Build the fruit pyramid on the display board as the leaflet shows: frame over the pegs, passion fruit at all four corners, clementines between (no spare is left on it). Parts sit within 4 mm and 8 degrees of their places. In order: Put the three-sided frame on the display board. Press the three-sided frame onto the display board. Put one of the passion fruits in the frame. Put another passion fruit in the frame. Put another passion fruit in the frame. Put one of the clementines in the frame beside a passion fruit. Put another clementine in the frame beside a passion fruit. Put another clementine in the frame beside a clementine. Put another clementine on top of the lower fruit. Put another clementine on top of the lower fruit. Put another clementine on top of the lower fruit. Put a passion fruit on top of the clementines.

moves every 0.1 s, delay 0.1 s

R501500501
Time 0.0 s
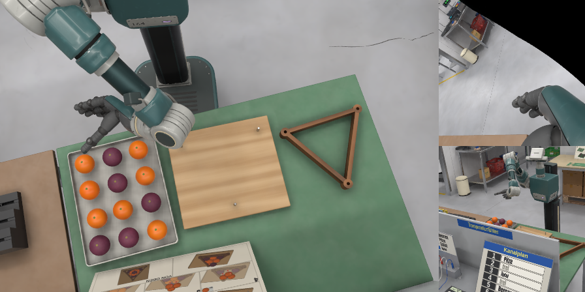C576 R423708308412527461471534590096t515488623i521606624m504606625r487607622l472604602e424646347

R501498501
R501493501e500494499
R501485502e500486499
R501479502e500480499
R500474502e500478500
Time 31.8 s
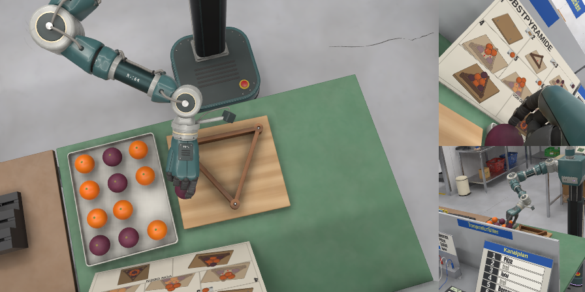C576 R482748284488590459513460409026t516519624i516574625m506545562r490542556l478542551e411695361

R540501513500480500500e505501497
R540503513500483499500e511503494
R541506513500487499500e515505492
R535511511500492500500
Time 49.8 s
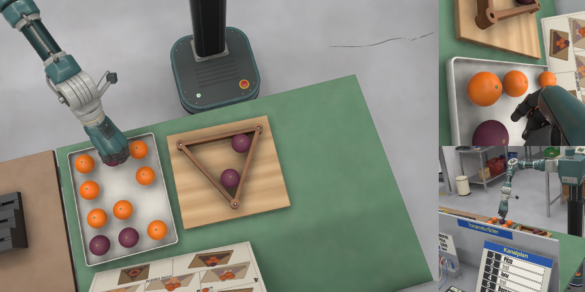C576 R424763308467591476580514441040t515509624i515584625m506543574r490540566l479539560e382677392

R501512501
hold
hold
Rt500502500i500496500
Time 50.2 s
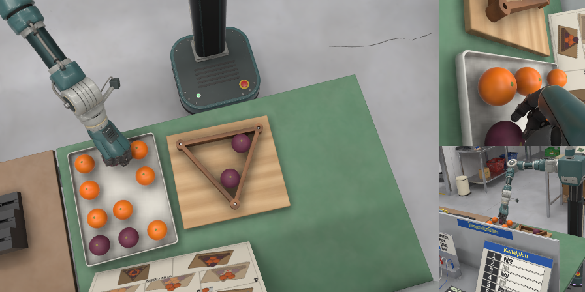C576 R424768308467591476580514441040t515509624i515584625m506543574r490540566l479539560e382677391

Rt500508500i500491500
Rt500511500i500487500
Rt500511500i500490500
Rt500500499i501499500
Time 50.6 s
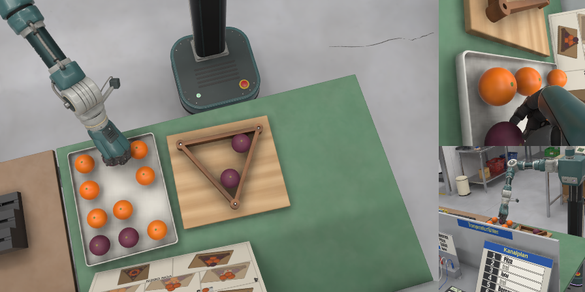C576 R424768308467591476580514441030t515515625i514576626m506543574r490540566l479539560e382677391

Rt501504499i502495499m500500499r500500499l500500499
Rt501509499i502490499m500500497r500500497l500500497
Rt501511499i501489498l501500497
Rt501513499i501488498m500500497r500500497
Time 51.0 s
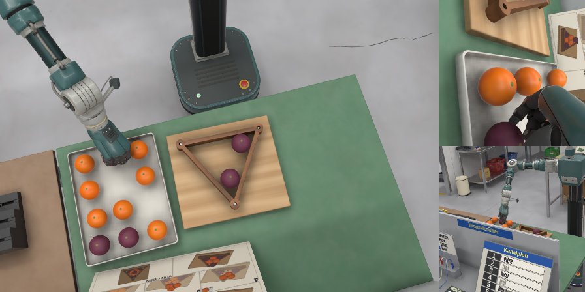C576 R424768308467591476580514441029t515515624i516575625m506543571r490540563l479539557e382677391

Ri501488498m500500497r500500497l501501498
Rm500500497l500500498
Rm500500497r500500497l500500498
Rm500500497l500500498
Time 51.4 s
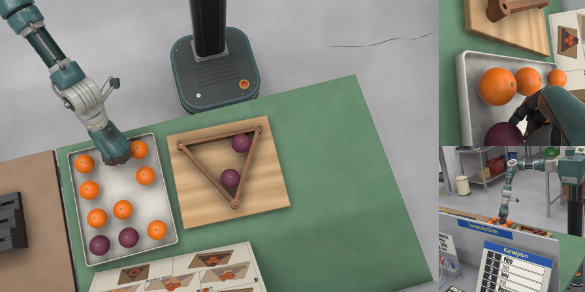C576 R424768308467591476580514441029t515515625i515575625m506543568r491540560l479540555e382677391

Rm500500497r499501497l500501498
R501498501
R501490502m500501498l500501498
R503480502
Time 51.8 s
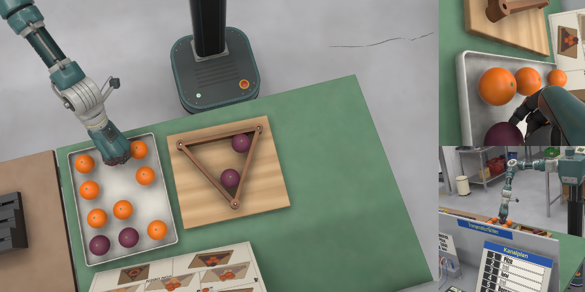C576 R423767308467591476580514441029t515515625i515575625m507544565r490541557l478541552e382677391

R509466502m500501498r500501499
R516458503
R531462503500498500500
R545473504500495500500r500501499l500501499
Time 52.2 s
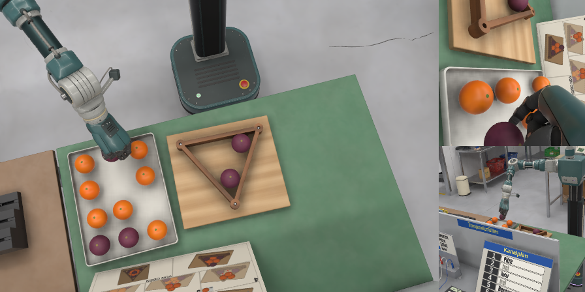C576 R430752308467591475580513442029t515515625i515575625m507545563r490542557l478541551e381676394

R553485504500492500500
R555492505500490501500
R556496505501490500500
R556498505500490500500
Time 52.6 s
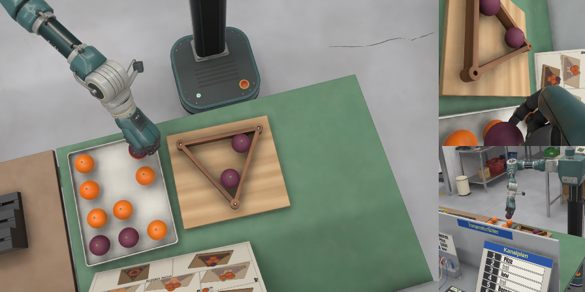C576 R452748309470591472587514452029t515515625i515575625m507545563r490542556l478542551e387674383

R556500505500489500500
R556502506500488500500e525496469
R555504505500490500500e530496467
R552506504500494500500e531499469
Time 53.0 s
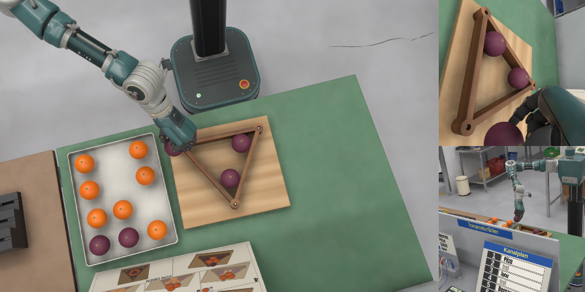C576 R475749310475591468593514466029t515515625i515575625m507545563r490542556l478542551e398673369

R539511504
R525513504500499499500
R511508502
hold
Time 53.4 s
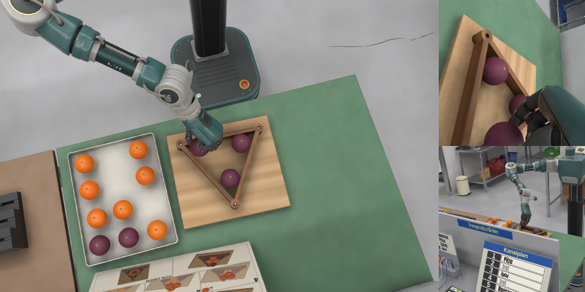C576 R487753310476591468594514468029t515515625i515575625m507545563r490542556l478542551e406675362

hold
hold
R503507501
R504514500
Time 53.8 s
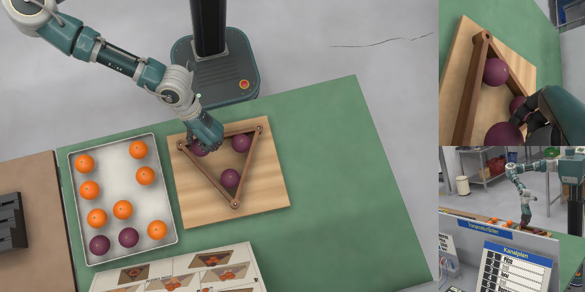C576 R487754310476591467594513468029t515515625i515575625m507545563r490542556l478542551e406675362

R504521500
R503522500
R502519501
R501512501499500500500
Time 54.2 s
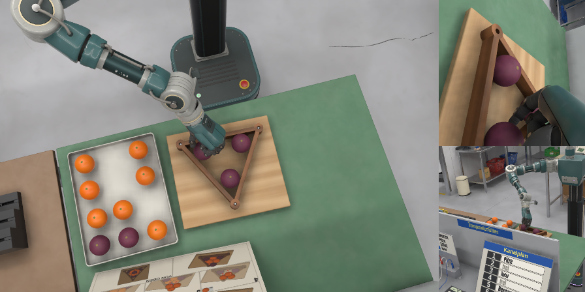C576 R488763310476591468594513468029t515515625i515575625m507545563r490542556l478542551e408680360

Rt502512498r500501500
R501501501
hold
hold
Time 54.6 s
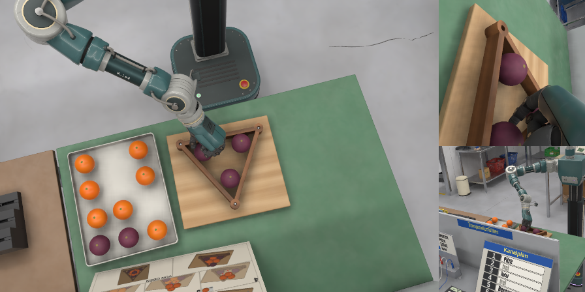C576 R488764310476591467594513468029t516515624i515575625m507545563r490543556l478542551e409681360

Rt500509499i500491499
Rt500503500i500497500
Rt500499500i500501500
Rt500499500
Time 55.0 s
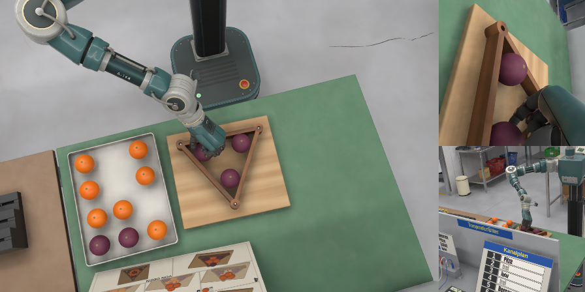C576 R488764310476591467594513468032t516514624i515577626m507545563r490543556l478542551e409681360

Rt500498500i500501500
Rt500498500i500502500
Rt500498500
Rt500499500
Rt499501500i500502500m500499505r500500503l500499501
Rm500499506r500497506l501498505
Rm500500507r500499504l500498504
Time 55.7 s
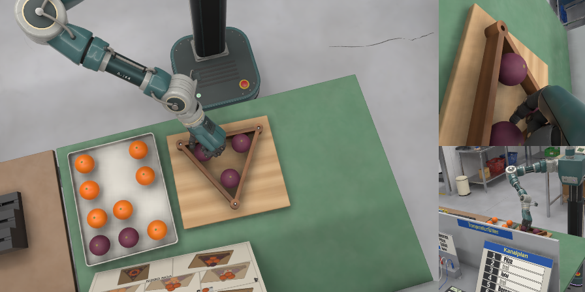C576 R488764310476591467594513468034t516512624i515580625m507544566r490543558l478541551e409681360

Rm500500506r500498505l501498505
R500498502m500500505r500499505l501499504
R500491502r500499503l501500504
R498481500t500498500i500503500r500500502l500500502
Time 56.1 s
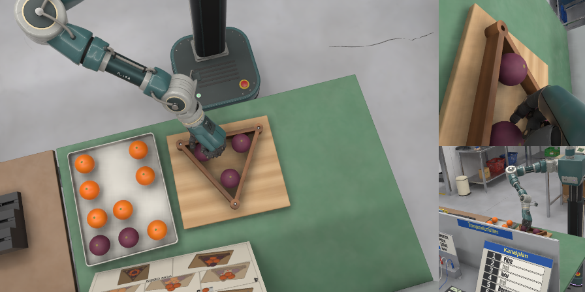C576 R488764310476591467594513468034t515513624i515580625m507544573r490540565l479539558e408680360

R488470496t500496500i500504500e489482507
R475466492
R462473487500502500500
R453484483500505501500
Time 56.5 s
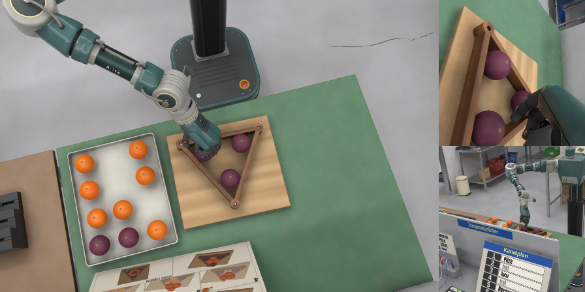C576 R481752307476591467594513468039t515510624i515584625m507544574r490540566l479539559e401673366

R449494480500506501500
R450499480500505501500e482499519
R451506480499504500500m500500501e486499516
R454511482499504500500
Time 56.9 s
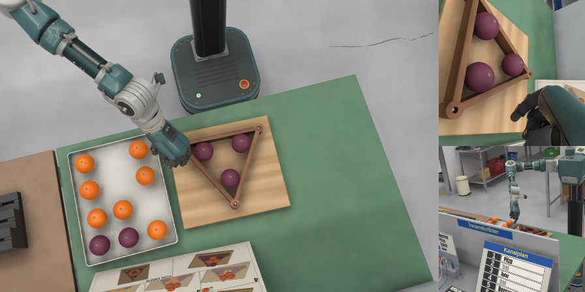C576 R460750299473591469591514461040t515509624i515584625m507544574r490540566l479539559e394673374

R467516487
R482518494
R494512498
hold
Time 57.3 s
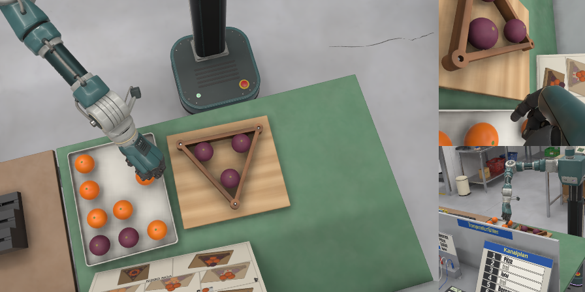C576 R447757294472591469590514459040t515509624i515584625m506544575r490540566l479539559e392675375

hold
hold
R501510502
R501522501
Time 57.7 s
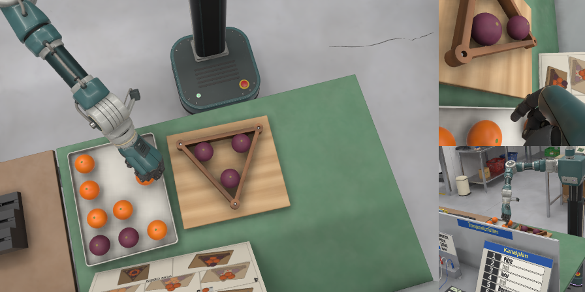C576 R447758294472591469590514459040t515509624i515584625m506544575r490540566l479539559e393675375

R501526501
R501521501
R501512502
hold
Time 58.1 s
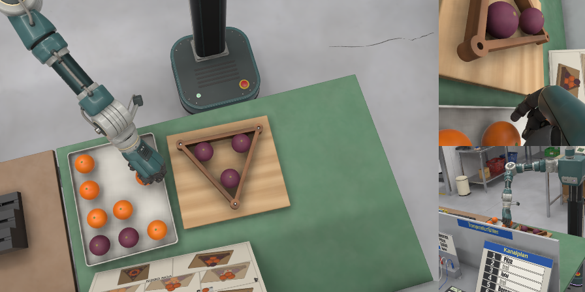C576 R447768294472591469590514459040t515509624i515584625m506544575r490540566l479539559e395678373

hold
Rt500502500i500498500
Rt500508500i500492500
Rt500512500i500488500
Rt500511500i500488500
